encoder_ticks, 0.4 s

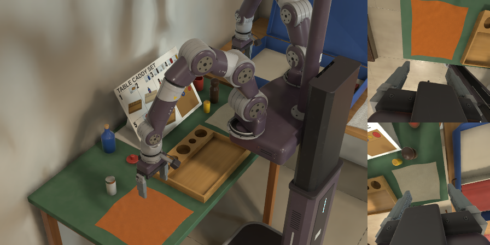R joints 18 25 20 108 0 27 -18, 401 -299 1035, 0 0 -100, 0 -100 0, 94. L joints 68 20 27 103 0 30 -68, 198 522 1038, 0 0 -100, 0 -100 0, 94. Torso joints 827. Base. Camera -664 1422 2293, 49 -61 -62, -78 -63 -1
2254,2328,2277,3276,2046,2360,1843,94,2816,2277,2360,3218,2048,2386,1280,94,827,0,0,2048

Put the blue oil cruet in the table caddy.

2260,2325,2278,3279,2049,2357,1835,94,2819,2268,2362,3227,2049,2383,1277,94,827,66,68,2047
